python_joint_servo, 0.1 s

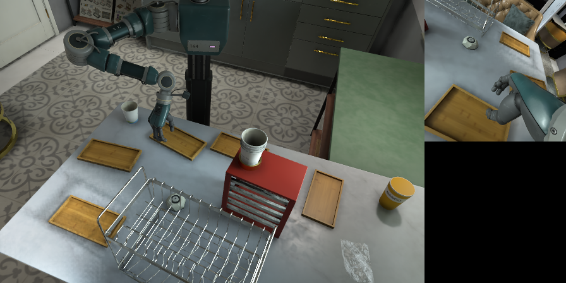R joints 87 51 -118 136 -142 82 -48, 392 -125 91, -6 21 -98, 83 -53 -17, 42, tips 15 19 124, 23 76 125, 6 75 125, -10 40 66, -21 39 60. Torso joints 786. Base. Camera 1241 6 947, -69 5 -73, 2 100 5
arm.servo_j([1.512, 0.898, -2.055, 2.378, -2.475, 1.425, -0.843])
arm.gripper.move(0.042)
arm.move_thumb(0.015, 0.019, 0.124)
arm.move_index(0.023, 0.076, 0.125)
arm.move_middle(0.006, 0.075, 0.125)
arm.move_ring(-0.010, 0.040, 0.066)
arm.move_little(-0.021, 0.039, 0.060)
torso.move(0.786)
base.move(0.000, 0.000, 0.000)

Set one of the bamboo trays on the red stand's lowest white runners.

arm.servo_j([1.465, 0.944, -2.086, 2.341, -2.486, 1.346, -0.881])
arm.move_thumb(0.015, 0.018, 0.124)
